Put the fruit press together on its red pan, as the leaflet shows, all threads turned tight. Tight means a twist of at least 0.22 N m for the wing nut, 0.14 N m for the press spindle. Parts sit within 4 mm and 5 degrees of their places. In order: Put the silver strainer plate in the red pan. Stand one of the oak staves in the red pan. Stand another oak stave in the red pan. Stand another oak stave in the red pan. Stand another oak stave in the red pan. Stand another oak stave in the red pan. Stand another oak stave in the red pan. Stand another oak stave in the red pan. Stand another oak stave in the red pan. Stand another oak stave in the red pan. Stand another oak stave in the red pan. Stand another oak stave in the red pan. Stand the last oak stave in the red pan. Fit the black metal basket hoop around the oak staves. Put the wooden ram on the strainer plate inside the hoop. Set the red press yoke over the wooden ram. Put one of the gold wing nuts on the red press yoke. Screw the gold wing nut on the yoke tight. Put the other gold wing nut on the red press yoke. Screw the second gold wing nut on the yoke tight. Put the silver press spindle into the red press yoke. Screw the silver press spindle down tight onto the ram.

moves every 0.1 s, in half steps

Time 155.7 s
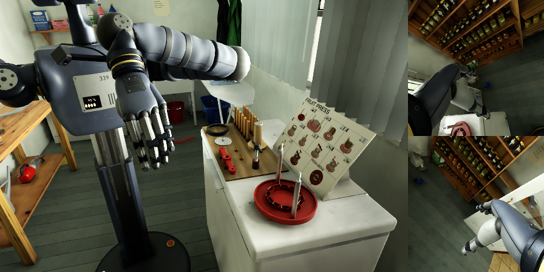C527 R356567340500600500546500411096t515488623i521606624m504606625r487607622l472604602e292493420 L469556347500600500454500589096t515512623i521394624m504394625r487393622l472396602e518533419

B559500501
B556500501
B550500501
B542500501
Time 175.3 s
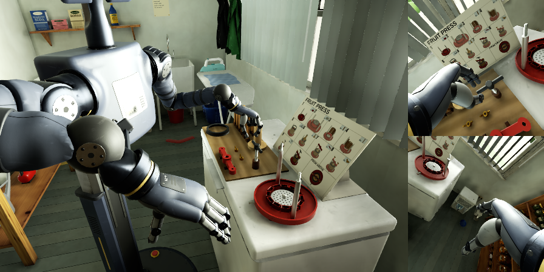C527 R490582326500600500599500517096t515488623i521606624m504606625r487607622l472604602e391516301 L545623493509598484401507489024t515473624i524434625m506434626r490459566l479461559e454599542

L499494610494496502500
L499496608494496500500
L497496609494498500500
L495496609496498501500
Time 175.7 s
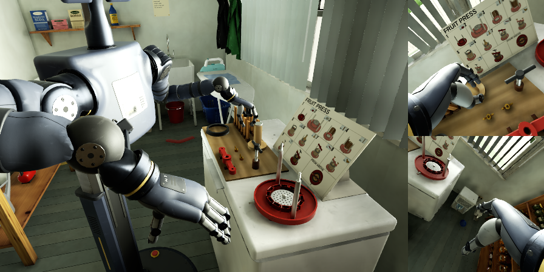C527 R490583326500600500599500517096t515488623i521606624m504606625r487607622l472604602e391516301 L544621517508598479401506487024t515473624i524434625m506434626r490459566l479461559e442592547

L495496609496496501500
L494496608494496500500
L494494608494498500500
L494494608494498502500
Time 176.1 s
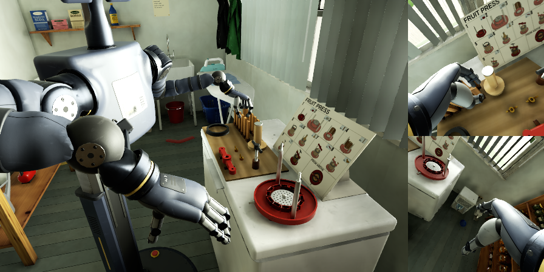C527 R489583326500600500599500517096t515488623i521606624m504606625r487607622l472604602e391516301 L543620541508596475401505485024t515473624i524434625m506434626r490459566l479461559e436587550

L492496608494496502500
L492496608494496502500
L492494606494498502500
L492496606494498500500
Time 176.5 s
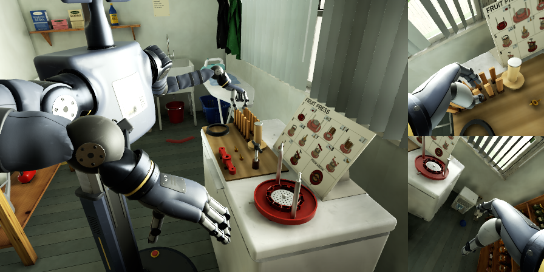C527 R489583326500600500599500517096t515488623i521606624m504606625r487607622l472604602e391516301 L541619562507595471402502483024t515473624i524434625m506434626r490459566l479461559e438584552

L494498608494498500500
L494502608494498502500
L494506608496496501500
L494520601496496501500
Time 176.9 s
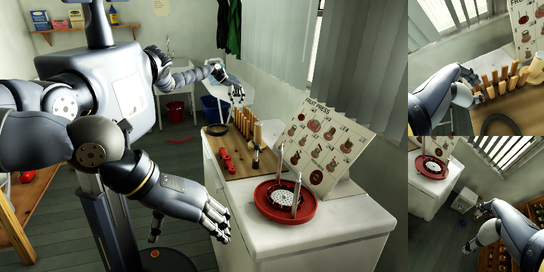C527 R490583326500600500599500517096t515488623i521606624m504606625r487607622l472604602e391516301 L539619586508594466402501481024t515473624i524434625m506434626r490459566l479461559e447581555

L496532588496498501500
L498536558496498501500
L500534530
L498520511
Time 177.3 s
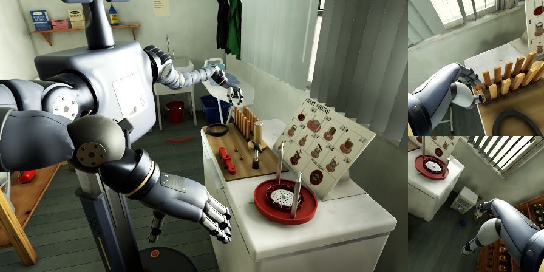C527 R490582326500600500599500517096t515488623i521606624m504606625r487607622l472604602e391516301 L539626599508592463402500480024t515473624i524434625m506434626r490459566l479461559e459578557

L497506503
hold
hold
L502518499501500502500t500496500i500503500m500505500
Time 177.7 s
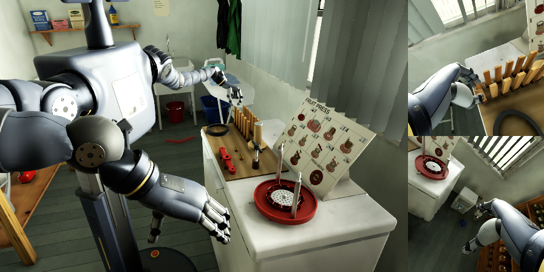C527 R489583326500600500599500517096t515488623i521606624m504606625r487607622l472604602e391516301 L539628600508593463402500480024t515473624i524434625m506434626r490459566l479461559e459578556

L503534501t500495500i500504500
L503536501m500506499
L500530500t500496500i500504500m501506499
L498518501t500496500i500504500m501505500
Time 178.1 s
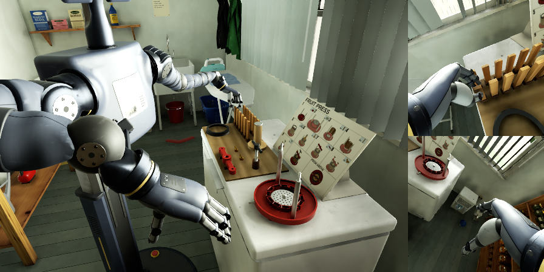C527 R490583326500600500599500517096t515488623i521606624m504606625r487607622l472604602e391516301 L539634600507593463402499480014t515468624i524438625m506441625r490459566l479461559e462579555

Lt500496500i500504500m500504500
Lt500496500i500504500m500505500
Lt499500500i500504500m500501500
Li500504500
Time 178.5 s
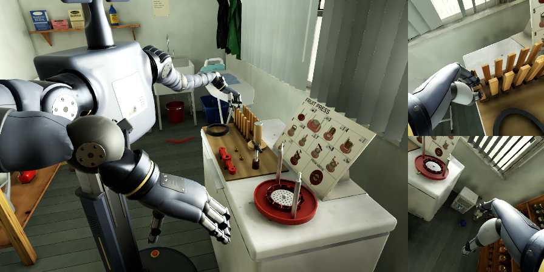C527 R490583326500600500599500517096t515488623i521606624m504606625r487607622l472604602e391516301 L539635600507593464402500480008t515467625i524443625m507444626r490459566l479461559e462580555

Li500505500m500499499
Lt500494499i500501500m499503499
Lt501487496i499502498m499506497r500500498l500500498
Lt502482494i498505497m499509497r500500497l501500497
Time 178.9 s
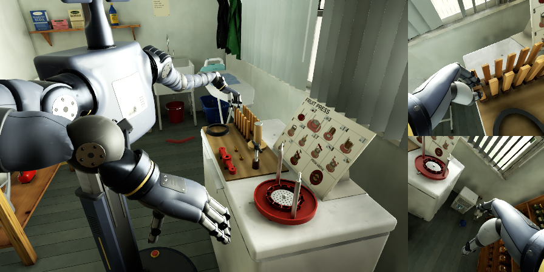C527 R489583326500600500599500517096t515488623i521606624m504606625r487607622l472604602e391516301 L539635600507593464402500480006t515466625i524444626m506444625r490459566l478461559e462580555

Lt502482494i498507497
Lt502484494m500509496r500500497l501499497e508514491
Lt502484495r500500497e514522487
Ll500500498e514520487
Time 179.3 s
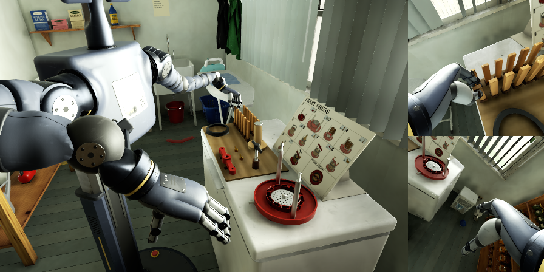C527 R490583326500600500599500517096t515488623i521606624m504606625r487607622l472604602e391516301 L539635600507593463402500480005t515464624i523444625m507445625r490459561l479460555e464582553

L500486500r500500497l500500498
L500464500
L500436500500504500500t501484494r500499497l500499498
L499412498500510500500
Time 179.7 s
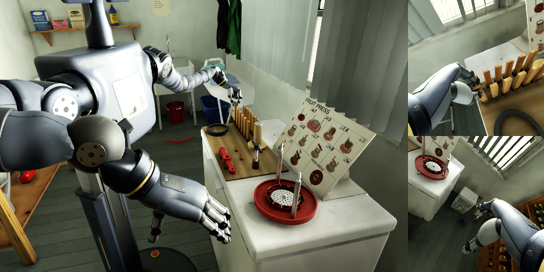C527 R490582326500600500599500517096t515488623i521606624m504606625r487607622l472604602e391516301 L539628600507593463402500481005t516464625i523444625m507445625r490459559l479460553e463582554

L501398497500516500500
L503394497500520500500r499499498l500499498
L507398483498524501500
L512406462498528501500
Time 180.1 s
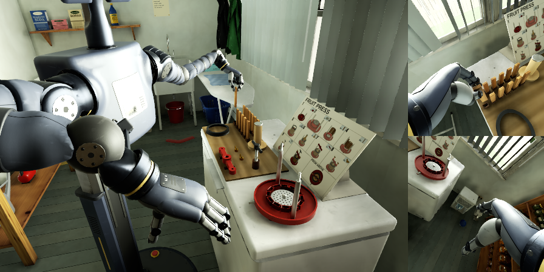C527 R490583326500600500599500517096t515488623i521606624m504606625r487607622l472604602e391516301 L540602597501593463400500498005t516464624i523444625m507445625r490458556l478458551e465572558

L521426438500532500500
L528450414501534502500e509490501
L532474402500534500500e506500498
L535492397498532501500e509508495
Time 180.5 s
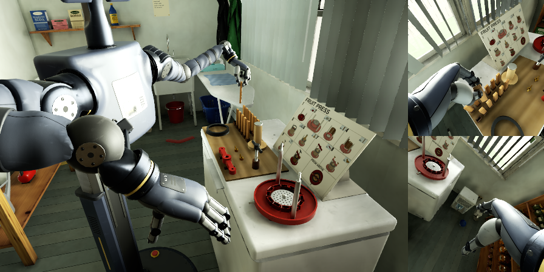C527 R489582326500600500599500517096t515488623i521606624m504606625r487607622l472604602e391516301 L546592578491593465403499524005t516464624i523444625m507445625r490458556l478458551e467569559

L534502395498530501500e511510494
L534508395497530499500
L534510395497528499500
L536510395497528499500
